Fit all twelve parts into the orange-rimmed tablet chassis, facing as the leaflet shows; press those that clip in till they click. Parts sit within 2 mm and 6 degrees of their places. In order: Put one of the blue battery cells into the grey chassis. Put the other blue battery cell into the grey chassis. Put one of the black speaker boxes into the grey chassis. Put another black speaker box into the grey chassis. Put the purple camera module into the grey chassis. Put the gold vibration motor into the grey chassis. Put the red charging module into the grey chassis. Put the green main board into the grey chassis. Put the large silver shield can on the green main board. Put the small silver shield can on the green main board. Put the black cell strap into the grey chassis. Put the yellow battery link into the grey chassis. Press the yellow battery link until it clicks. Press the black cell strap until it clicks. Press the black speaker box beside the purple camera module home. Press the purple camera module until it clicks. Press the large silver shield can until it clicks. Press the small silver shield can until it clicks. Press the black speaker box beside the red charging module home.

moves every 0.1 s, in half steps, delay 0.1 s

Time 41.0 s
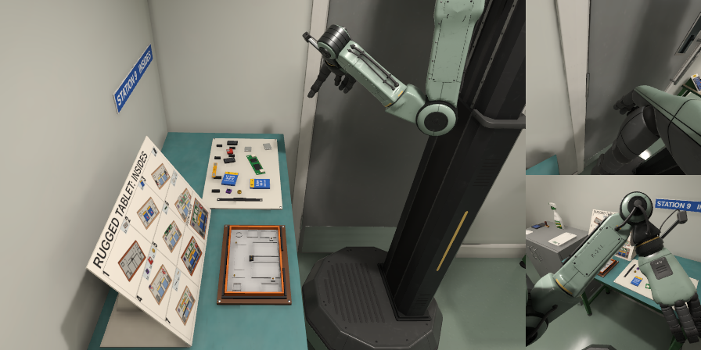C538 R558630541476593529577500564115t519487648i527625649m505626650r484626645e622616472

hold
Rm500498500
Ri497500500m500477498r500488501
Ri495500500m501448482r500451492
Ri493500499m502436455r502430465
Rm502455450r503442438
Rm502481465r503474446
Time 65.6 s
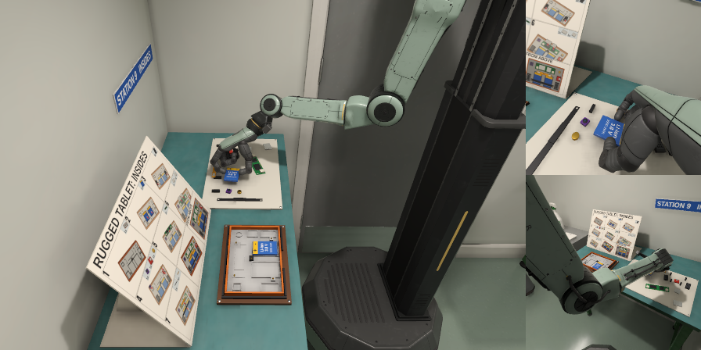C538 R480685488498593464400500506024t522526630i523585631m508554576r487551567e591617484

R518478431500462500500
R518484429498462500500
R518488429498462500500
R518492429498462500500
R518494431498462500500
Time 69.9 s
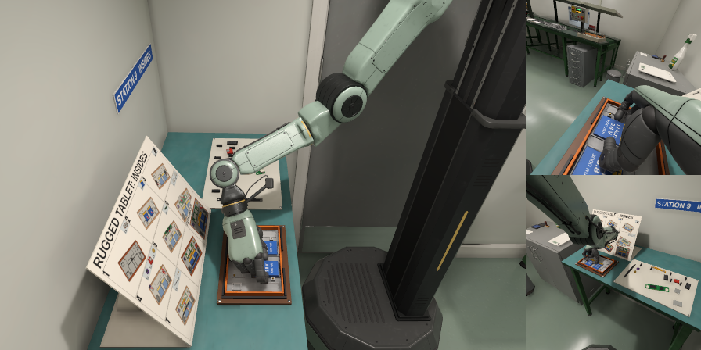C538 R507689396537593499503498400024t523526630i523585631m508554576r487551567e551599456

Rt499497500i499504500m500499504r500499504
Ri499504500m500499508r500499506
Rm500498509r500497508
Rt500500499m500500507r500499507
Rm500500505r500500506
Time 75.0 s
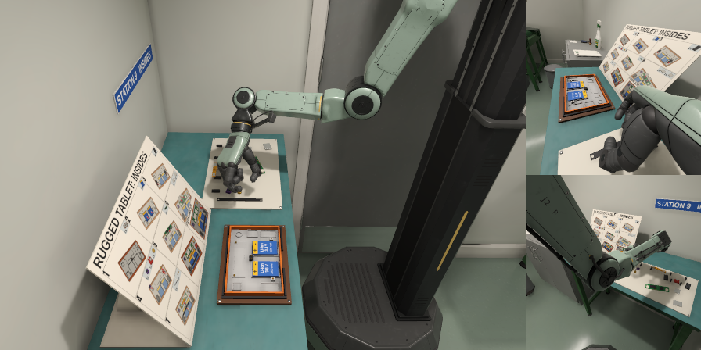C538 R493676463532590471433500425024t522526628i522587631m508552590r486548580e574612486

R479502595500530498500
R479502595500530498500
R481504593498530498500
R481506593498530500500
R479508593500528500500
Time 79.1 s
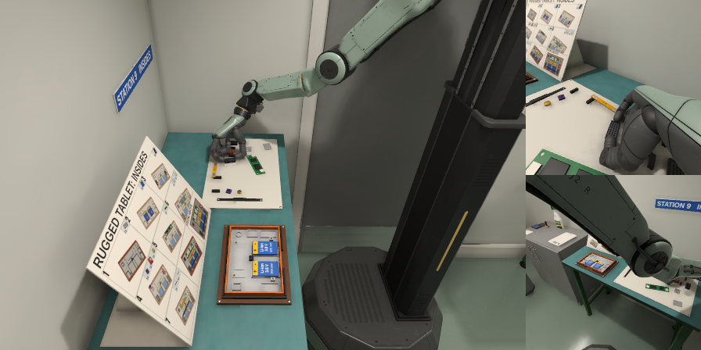C538 R476690515513588455404500471019t523529629i523582631m508552581r486549572e557599512

hold
R500500500m500501497r500501497
R500494500
R500486498
R502472488m500501499r500501499
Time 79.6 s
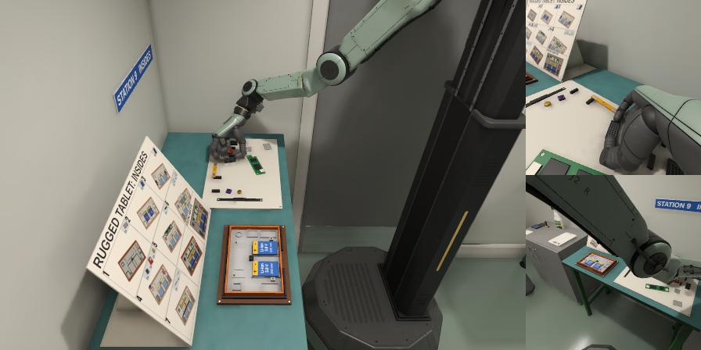C538 R476689515513588455404500471019t523529629i523582631m508553577r486550568e558599512

R507462474
R513464454500502498500
R518472437500504496500
R521480423500504496500
R523484411498506498500
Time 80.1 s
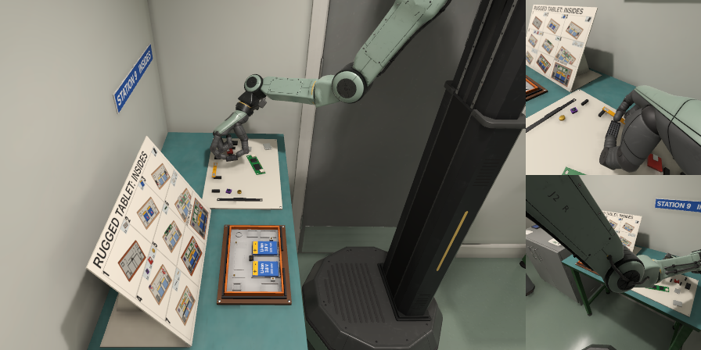C538 R479681504514589456404501473020t523529629i523582631m508554576r486551567e569608501

R523488403498506498500
R525490401500506496500
R525492401500506496500
R525496401500506496500
R525496399498506496500
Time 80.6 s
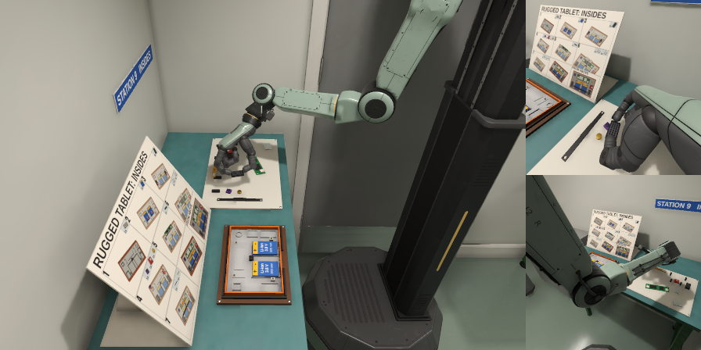C538 R486678477514589456402505478020t523529629i523582631m508554576r486551567e585615486

R525496401498506496500
R525498403500506496500
R525500401500506498500
R527500401498506498500
R527500401498506496500
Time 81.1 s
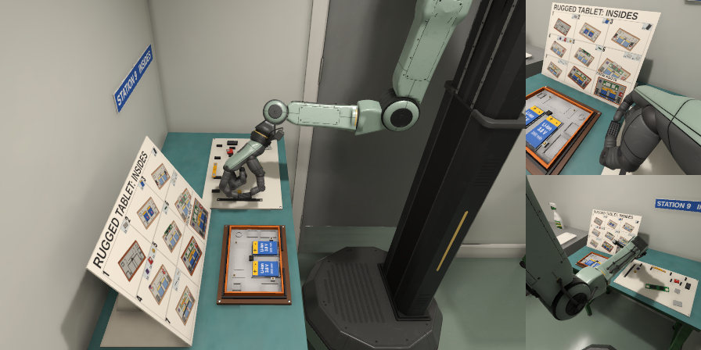C538 R493677449515588456402508484020t523529629i523582631m508554576r486551567e598617479

R525500401500506496500
R523502403500506496500
R525502403498508496500
R525502401498508496500
R525504401498506498500
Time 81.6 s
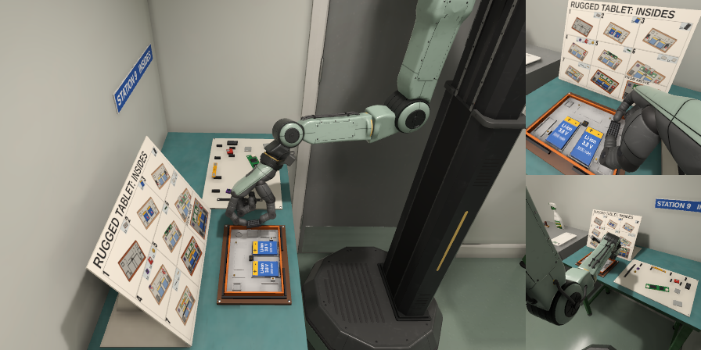C538 R500678421515588455401512491020t523529629i523582631m508554576r486551567e603618478

R525506401498504498500
R525508403500506496500
R523510403500506496500
R523514409498504496500
R519516423498502498500
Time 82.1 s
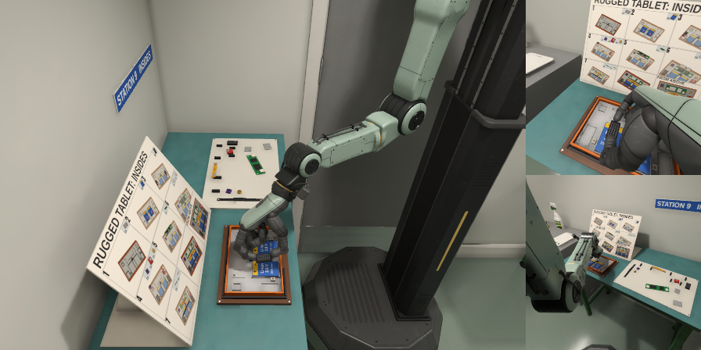C538 R507680394516588455401515496020t523529629i523582631m508554576r486551567e599617474

R514520442
R509522466
R505520484
R502514494
R500508500
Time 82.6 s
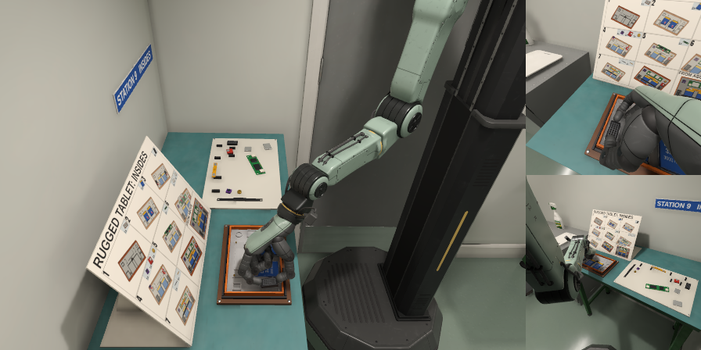C538 R510685382516587454401516496020t523529629i523582631m508554576r486551567e595617469

R500504502
hold
R500500500
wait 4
R500502500500502500500
R500504498
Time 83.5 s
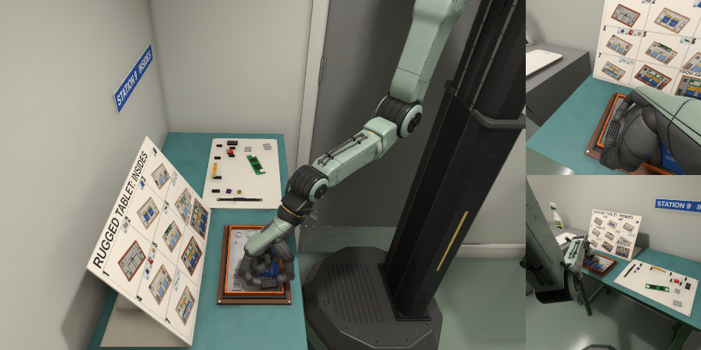C538 R510686382516587454401516496020t523529629i523582631m508554576r486551567e595617469

R502506498
R500508500
R500508500
R500504500t500508497i501491497
R500504500t500503499i500497499
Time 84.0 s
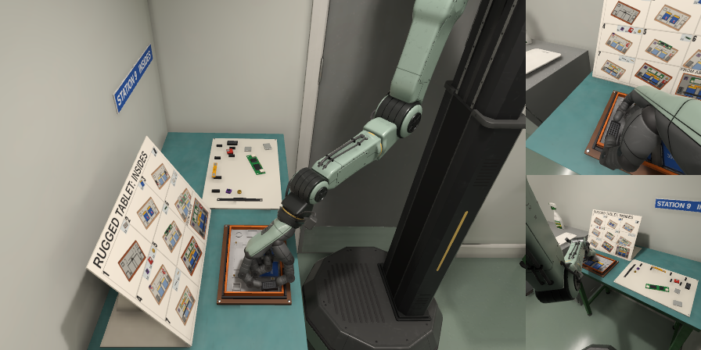C538 R510688382515587454401516497020t523529629i523582631m508554576r486551567e595617469

Rt500499500i500501500
hold
Rt500499500i500502500
Rt500498500i500502500
Rt500497500i500504500m500500501r500500501
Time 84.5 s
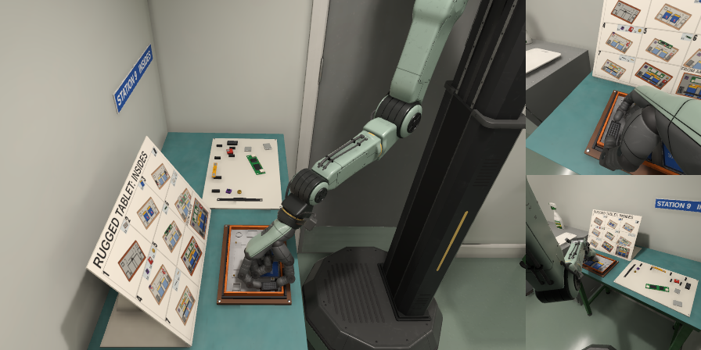C538 R510688382515587454401516497021t523528629i523583631m508554576r486551567e595617468

Ri499504500m500499506r500498506
Rt500499499i499503499m500498509r500499506
Rm500498509r500499507
Rm500500507r500499506
Rr500498505
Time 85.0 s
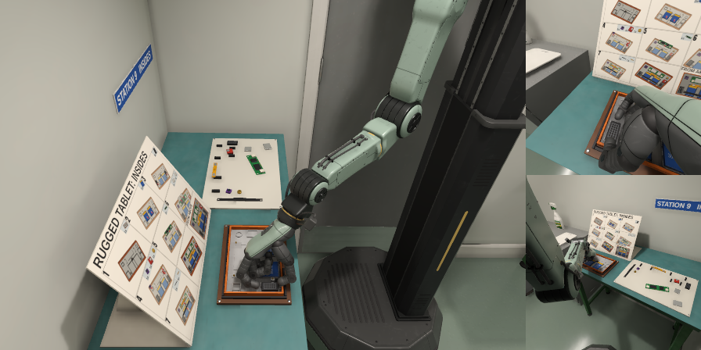C538 R510688382515587454401516497025t522525629i522587630m508552585r486550574e595617468

Rm500501503r500499503
hold
hold
R502494500
R500486502
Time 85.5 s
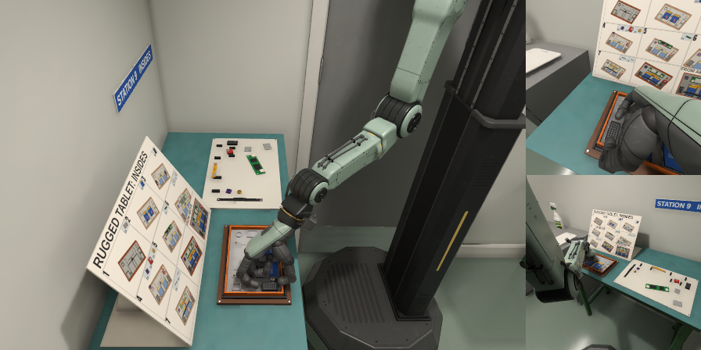C538 R510688382515587454401516497026t522525628i522587630m508553590r486548579e595617468

R498472514
R495462530
R490466558502500500500
R487474582506500502500r500500501
R483480593506500502500
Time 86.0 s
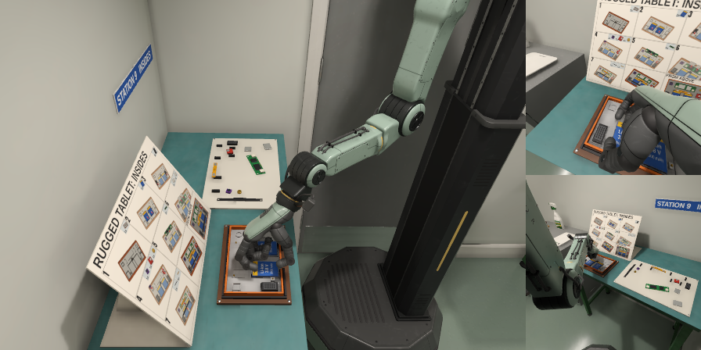C538 R508680392515588455401515498026t522525628i522587630m508553590r486548579e598617472

R483486595506500502500
R483490597506500502500
R485494598508502502500
R485496598508502504500
R483496597508500504500
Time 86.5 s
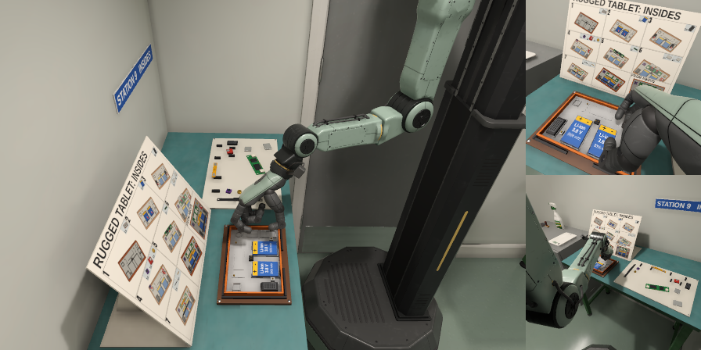C538 R504677419512591460401513499026t522525628i522587630m508553590r486548580e606618478

R483496597508500502500
R481496597508500504500
R483498597508500504500
R483498597508502502500
R483498597508502502500
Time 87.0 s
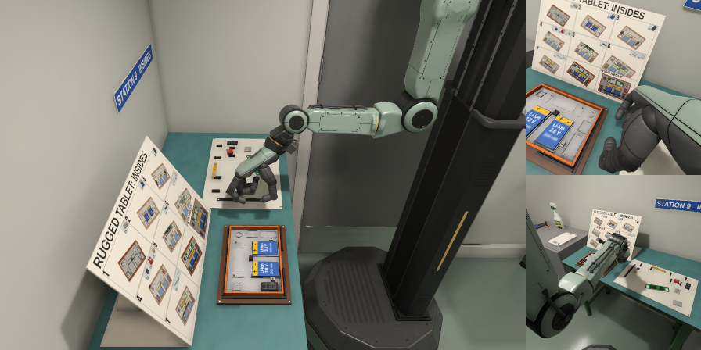C538 R499676446509593465400510500026t522525628i522587630m508553590r486548580e610618479

R483500597510500504500
R483500597510500504500
R483500597508500502500
R483500597508500502500
R483502597508502502500
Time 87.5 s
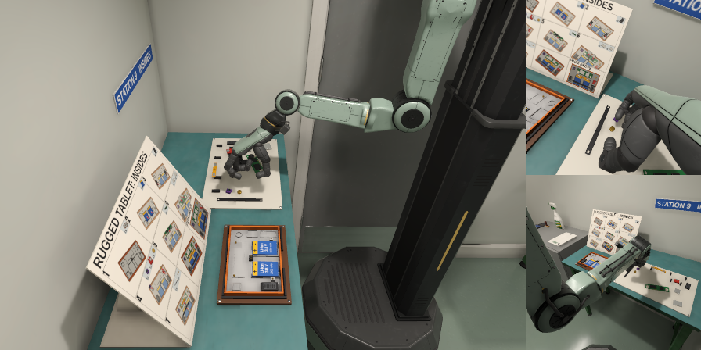C538 R494676474506596471400506500026t522525628i522587630m508553590r486548580e606618479

R483502597508502502500
R483502597510500502500
R483500597510500504500
R483502597508500502500
R483504597508502502500
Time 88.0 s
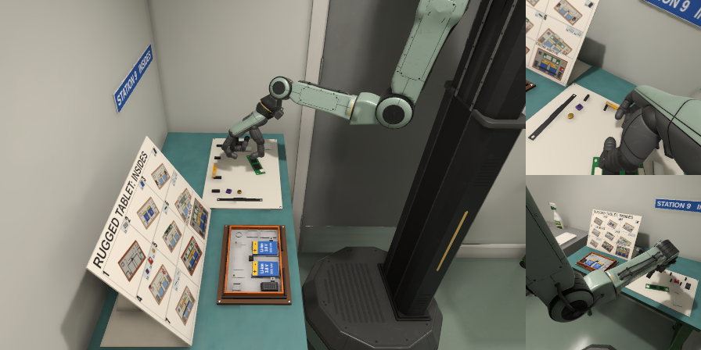C538 R489676502503598478400503501026t522525628i522587630m508553590r486548580e598617482

R483504597508502502500
R483504597508500502500
R483506597508500502500
R483510597508500502500
R485512594506502502500
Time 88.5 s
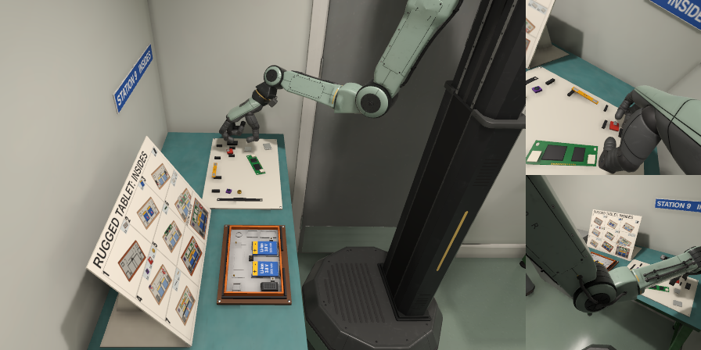C538 R485678529501599484400501502026t522525628i522587630m508553590r486548580e586615492

R487512582504502502500
R490514566
R493516544
R495518524502500500500
R498516512
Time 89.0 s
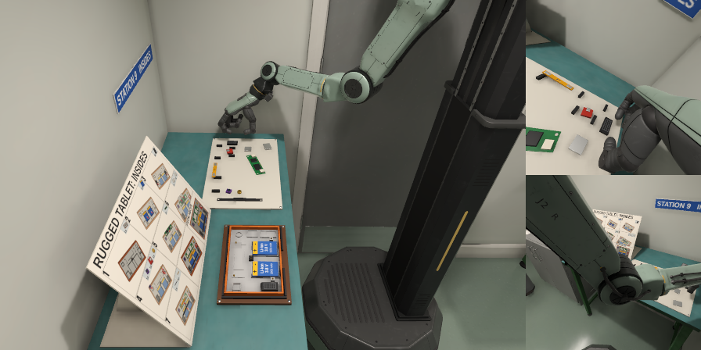C538 R482683547500599486400500502026t522525628i522587630m508553590r486548580e577610504

R500510504
hold
hold
hold
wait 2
R494502496
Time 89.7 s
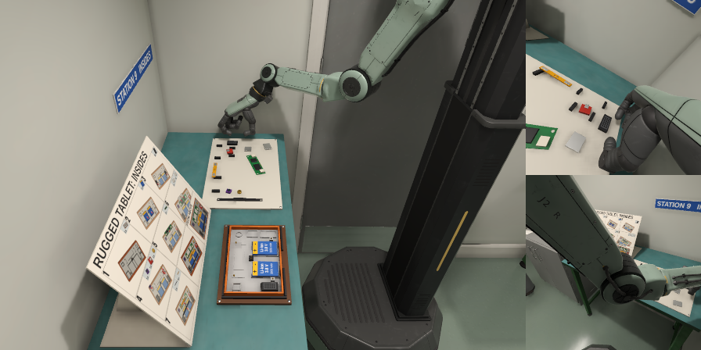C538 R481684548500599486400500502026t522525628i522587630m508553590r486548580e575609506

R488506492
R478514485500498500500
R475520481502496500500
R480522487
R492520494500500500500
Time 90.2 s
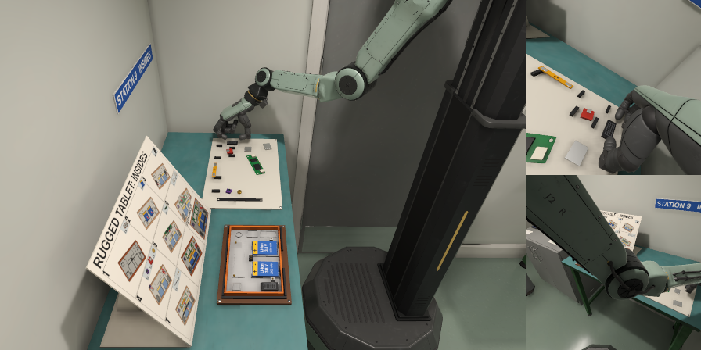C538 R477688545500599487400500501026t522525628i522587630m508553590r486548580e572608506

R498512498
R500506500
hold
hold
Rt500502500i500498500
Rt500505500i501495500
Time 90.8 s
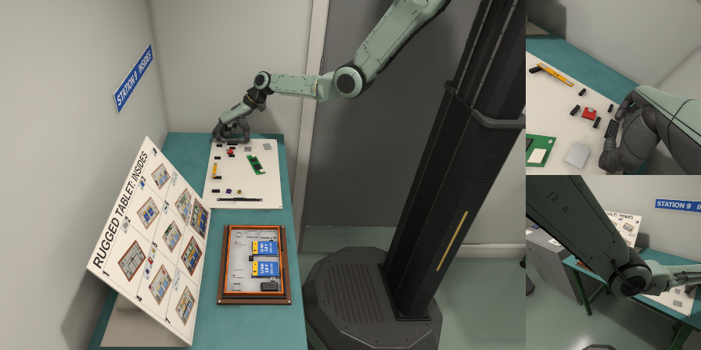C538 R476690545500599487400500501026t522525628i522587630m508553590r486548580e571607507

hold
Ri501495500
Rt500501500i500498500
Rt500501499i500497499m500500499r500500499
Rt501505498i501493497m500499496r500500496
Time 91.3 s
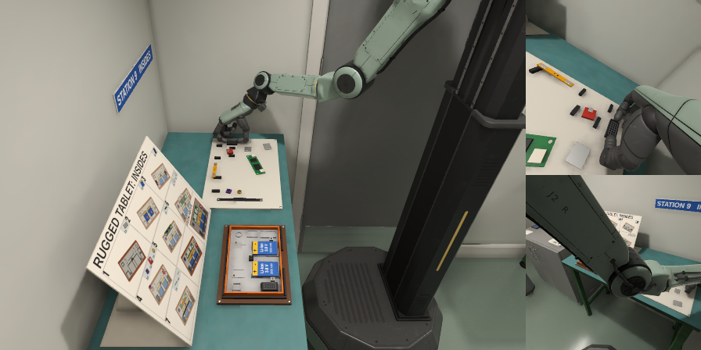C538 R476690545500599487400500501019t522529629i523583631m508553590r486548580e571607507

Rt501509497i502490496
Rm500500496r500500496
Rt500510497i501489496m500500496r500500497
Rm500500496r500500497
Rm500500496r500501497
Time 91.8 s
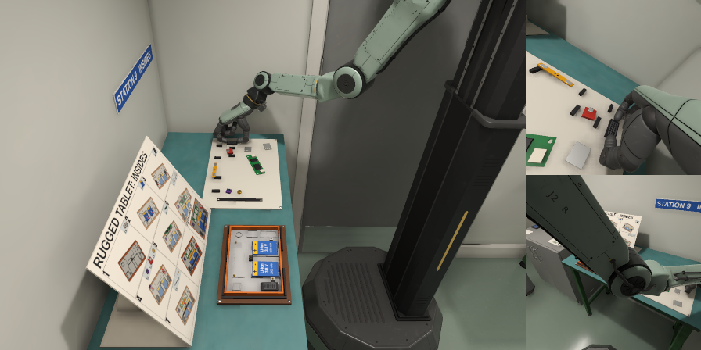C538 R476690545500599487400500501019t523529629i523582630m508552583r486548574e571607507

Ri502489496m500500496r500501497
hold
Rm500500497r500501497
R500500500
R500494500m500501498r500501497
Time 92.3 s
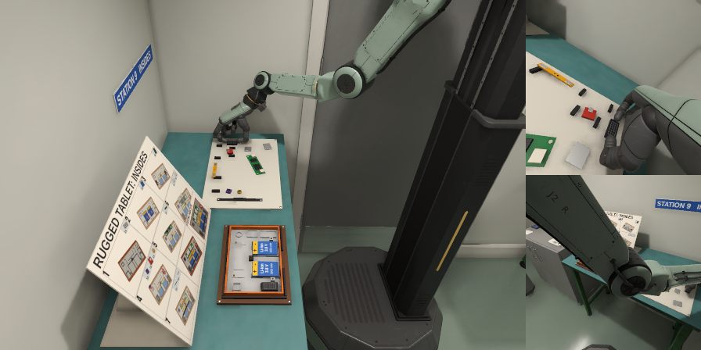C538 R476690545500599487400500501019t523529629i523582631m508552578r486550570e571607507

R500486498
R502470490
R507460474
R516462444500500498500
R523468421500500496500
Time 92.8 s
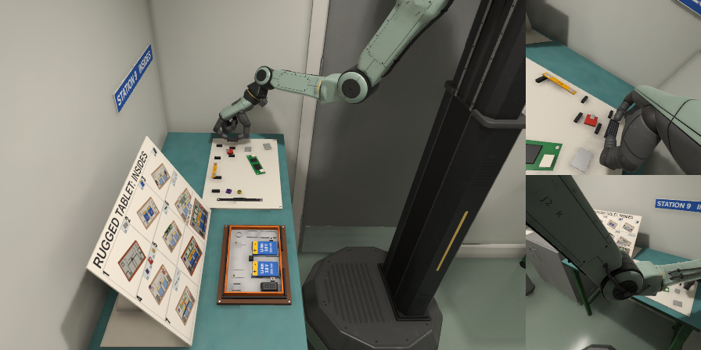C538 R477683541500599487400500501019t522529629i523582631m508553576r486551568e574609503

R525476407500500496500
R527484403498500496500
R527492403498500494500
R527494403
R525494403498498496500
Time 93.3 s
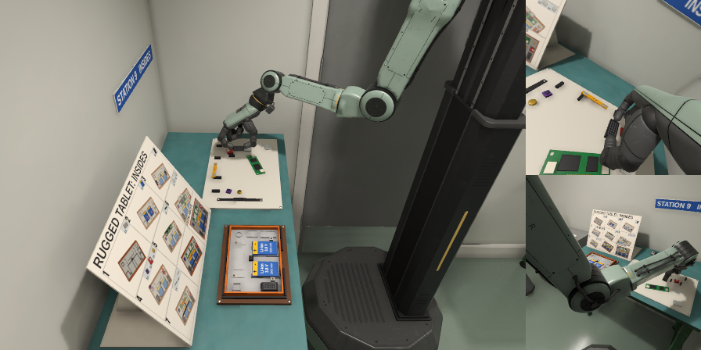C538 R485678515504599487400504501019t522529629i523582631m508553576r486551568e588616489

R525496403498500494500
R527498403
R527500403498500496500
R527500403498498494500
R527500403
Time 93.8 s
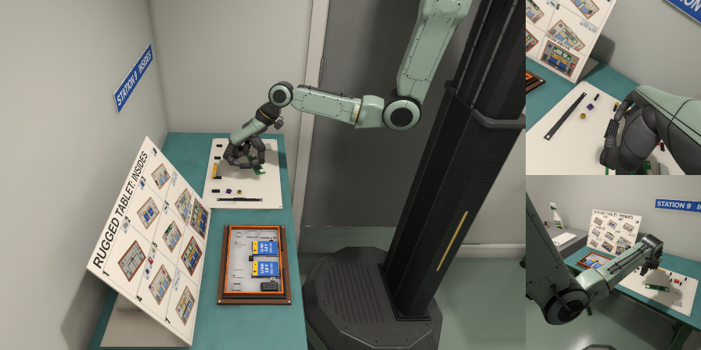C538 R492677488508599487400508501019t522529629i523582631m508553576r486551568e601618480

R525500405498500496500
R527502405498500494500
R527502403
R527504403498500496500
R525504403498500496500
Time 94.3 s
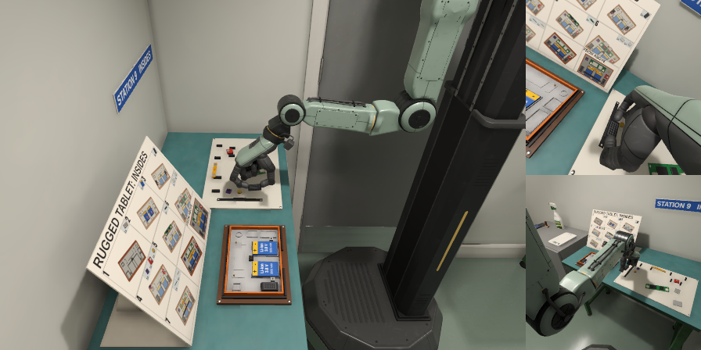C538 R500678461512598488401512501019t522529629i523582631m508553576r486551568e608618479

R525508405498500496500
R527512405498500496500
R525512407498500496500
R521516421
R516520438
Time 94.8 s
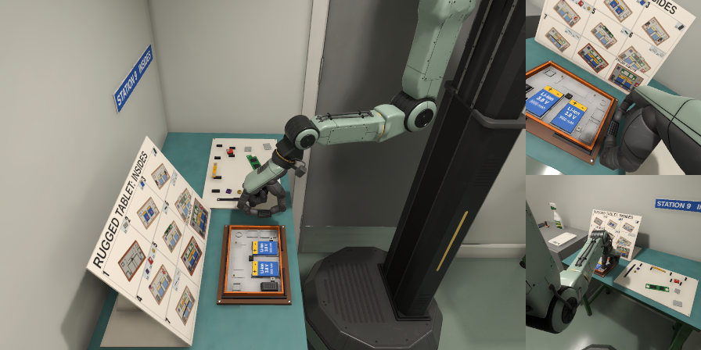C538 R507680435515598488401516502019t522529629i523582631m508553576r486551568e608618479

R509522460498500498500
R507524480
R502518492
R500510498
R500504500
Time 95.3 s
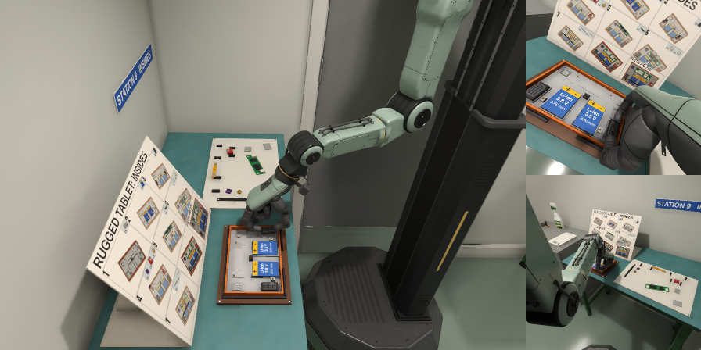C538 R509686427516598487401517502019t522529629i523582631m508553576r486551568e606618478

hold
hold
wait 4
R500502502500498500500
R500504504
R500506502
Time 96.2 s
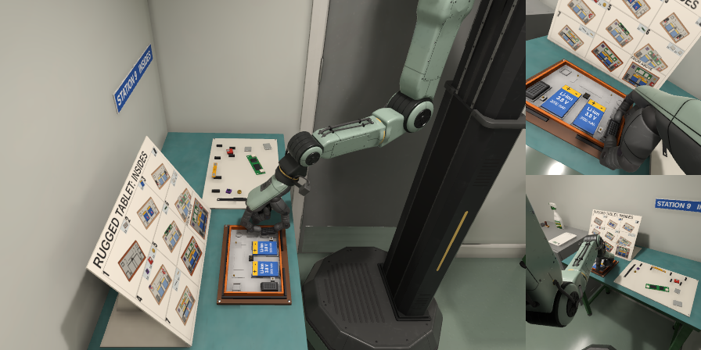C538 R509687427517598487401517501019t522529629i523582631m508553576r486551568e606618478

R500508500
R500508500
R500506500t500508497i501492497m500501499r500501500
Rt500503499i500497499m500501500
Rt500499500i500501500m500499500r500499500
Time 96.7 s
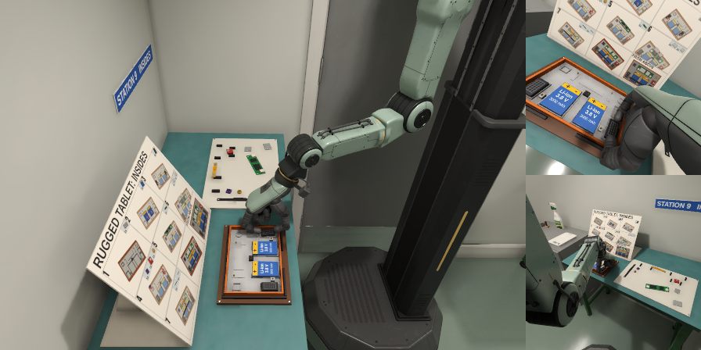C538 R509688427517598487401517501020t522529629i523582631m508554576r486551567e606618478

Rm500499501r500499500
Rt500498500i500501500
Rt500497500i500503500m500500503r500499503
Ri499504500m500500507r500499506
Rm500500507r500499506
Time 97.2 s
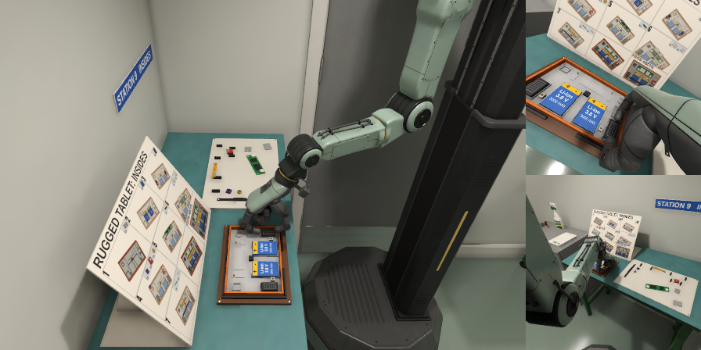C538 R509688427517598487401517501023t522526629i523584631m508553578r486550569e606618478

Rm500500506r500499505
Ri500501500
Ri500501500
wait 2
R500494500
R498486502
